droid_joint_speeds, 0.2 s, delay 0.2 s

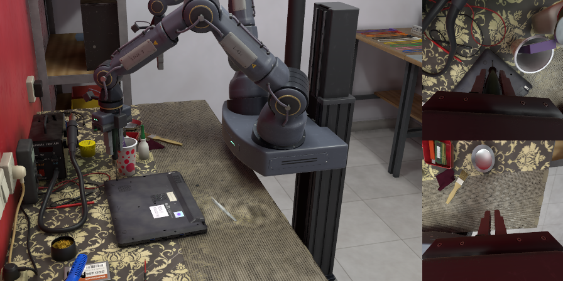R joints 0 3 -23 111 -20 59 -13, 341 -378 232, 0 0 -100, 0 -100 0, 8. L joints -21 51 -12 79 -13 55 -30, 548 96 126, 0 1 -100, -78 -63 -1, 26. Torso joints 498. Base. Camera 588 1452 747, -22 -89 -41, -97 23 1

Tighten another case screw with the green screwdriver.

[0.00, 0.00, 0.00, 0.00, 0.00, -0.01, 0.00, 0.92, 0.21, -0.01, 0.35, 0.03, -0.36, 0.04, -1.84, 1.00, 0.002, 0.000, 0.000, 0.00]
